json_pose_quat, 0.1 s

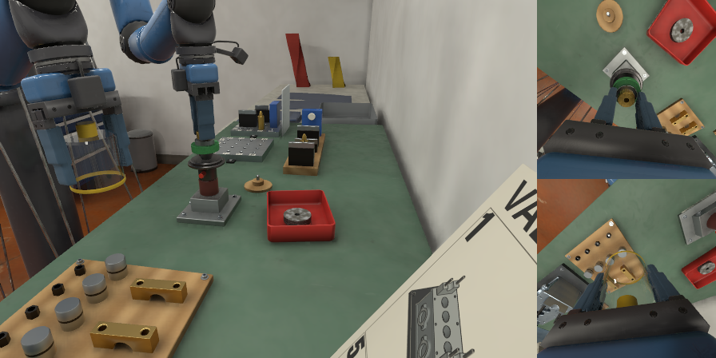R 351 -334 180, 14 -6 -99, 40 92 0, 71. L 420 -109 174, 0 0 -100, 58 -82 0, 35. Camera 672 -726 340, -19 91 -38, 98 19 -2
{"right": {"position": [0.351, -0.334, 0.180], "rotation": [0.073, 0.202, 0.976, -0.013], "gripper": 0.071}, "left": {"position": [0.420, -0.109, 0.174], "rotation": [0.001, 0.953, 0.303, 0.000], "gripper": 0.035}}

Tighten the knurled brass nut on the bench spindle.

{"right": {"gripper": 0.059}, "left": {"position": [0.419, -0.108, 0.174], "rotation": [0.001, 0.845, 0.535, 0.001]}}
